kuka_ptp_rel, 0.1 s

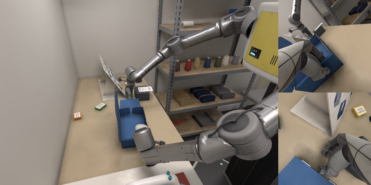R joints 53 40 -80 50 74 -57 107, 709 -400 34, -4 48 -88, 16 -86 -48, 37, tips 14 24 134, 25 77 135, 7 77 135, -11 78 132. L joints 52 24 -86 43 -32 43 67, 643 20 51, 9 -22 -97, 7 98 -21, 3, tips 17 -40 133, 24 -60 136, 5 -58 134, -11 -56 132. Torso joints 914. Base. Camera 691 599 700, -5 -86 -51, -100 6 0

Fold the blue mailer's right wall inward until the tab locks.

R: PTP_REL {A1 -0.04, A2 0.39, A3 0.00, A4 1.56, A5 -0.67, A6 -0.36, A7 1.32}
R: GRIP(36.9)
L: PTP_REL {A1 0.67, A2 -0.26, A3 -0.90, A4 -0.27, A5 -0.47, A6 -0.13, A7 1.16}
L: GRIP(0.0)
L: SET_thumb({thumb_x -1.8, thumb_y 1.1, thumb_z 0.8})
